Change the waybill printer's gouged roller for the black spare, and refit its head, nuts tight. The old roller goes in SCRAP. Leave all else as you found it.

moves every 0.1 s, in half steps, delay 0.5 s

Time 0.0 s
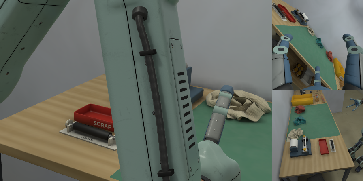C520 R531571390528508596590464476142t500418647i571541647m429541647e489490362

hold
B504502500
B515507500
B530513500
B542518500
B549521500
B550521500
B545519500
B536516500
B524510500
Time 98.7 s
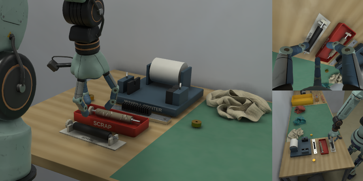C520 R477607515509599514551484584055t500464647i531518647m469518646e447476460

R503524503
R503548505
R503552505499502502500
R503542505
R503536503
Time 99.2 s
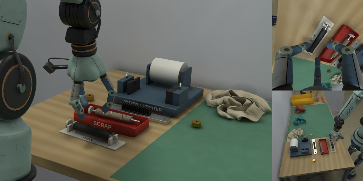C520 R476607514508599514551484584055t500464647i531518647m469518646e447476459

R503528503
R500516502
hold
hold
R500500500
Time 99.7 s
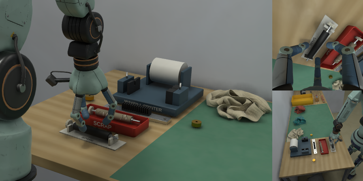C520 R477618515508599513552485584055t500464647i531518647m469518646e453481471

Rt500506500i496498500m503498501
Rt500504502i497498501
Rt500504502i497498501m503498501
Rt500504501i496498500m504498500
Rt500504501i495497500m505498500
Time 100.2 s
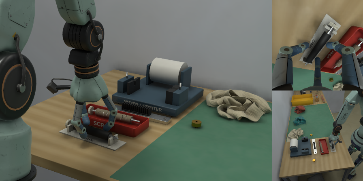C520 R477621515508599513552485584055t500464647i531518647m469518646e454482473

Rt500505501i495497500m505497500
Rt500505500i495497499m505497499
Rt500507499i495497499m504497499
Rt500508499i495497499
Rt500507499
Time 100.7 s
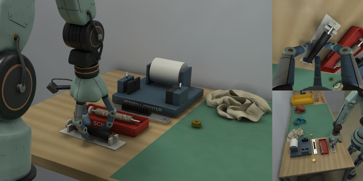C520 R477621515508599513552485584045t500471649i527516647m474515647e454482473

Rt500507499i496497499m502499500
Rt500509498i495496499m503498500
Rt500510497i495495498m504497499
Rt500512495i495493497m505495498
Rt500513494i496492497m505494497
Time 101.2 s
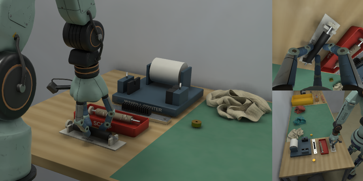C520 R477621515508599513552485584031t500479649i521513647m479512647e454482473

R500500500m504492497
R500488500
R502472501
R507454511501500498500
R514442523503498497500
R533446550505498497500
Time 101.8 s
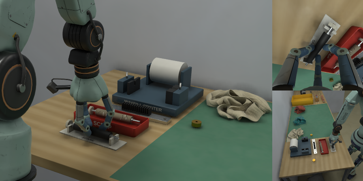C520 R477621515508599513552485584028t500482649i520513647m480513647e454482473

R549460573509498496500
R556472587509498496500
R555478590509498494500
R555478590511498493500
R557476589511498493500
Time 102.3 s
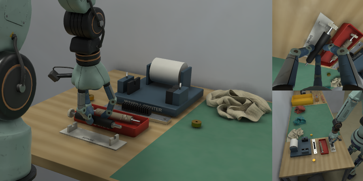C520 R480610519509598515551483584028t500482649i520513647m480513647e450479466

R559478589511498493500
R557478589511498493500
R554478588511498495500
R557478589511498495500
R556486587511498493500
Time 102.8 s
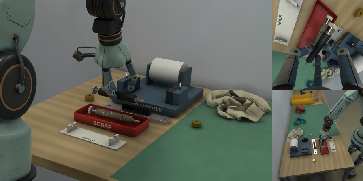C520 R493603540513597522549474583028t500482649i520513647m480513647e455482473

R550498580513498493500
R533518552509498494500
R513532521505498497500
R504524507
hold
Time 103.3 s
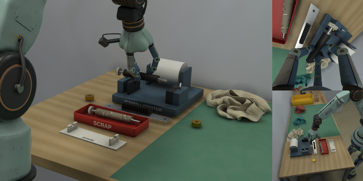C520 R511596567517593532546464581028t500482649i520513647m480513647e464492487

hold
hold
hold
R498514499502502501500
R495526497503502503500
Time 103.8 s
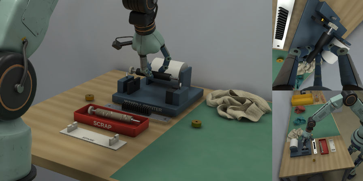C520 R517600577520591537543458580028t500482649i520513647m480513647e468497492

R498528499
R498524499
R498522500
R500522500
R500522500
R500520500
